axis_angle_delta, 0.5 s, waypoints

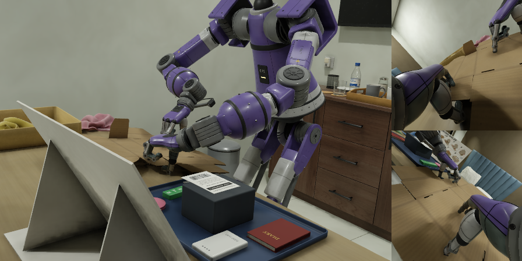R 431 -14 14, 19 7 -98, 91 36 20, 62, tips 15 -5 125, 15 99 125, 6 44 74, -10 40 66. L 598 158 14, 18 -36 -91, -40 82 -40, 26, tips 16 -19 107, 16 -75 108, 6 -44 74, -10 -40 66. Base. Camera 1156 1148 417, -56 -79 -25, -82 57 4

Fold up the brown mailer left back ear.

right position: 0.2 0.0 -0.2; rotation: -0.36 0.93 -0.03 7.6; gripper: 6.2; thumb: 0.0 0.0 0.0; middle: 0.1 0.0 0.0; ring: 0.0 0.0 0.1
left position: 0.1 -1.5 0.0; rotation: 0.73 -0.29 -0.62 0.1; gripper: 2.6; thumb: 0.1 0.0 0.0; index: 0.0 0.0 0.0; middle: 0.0 0.0 0.0; ring: 0.0 0.0 -0.1
base: 0.0 0.0 0.0
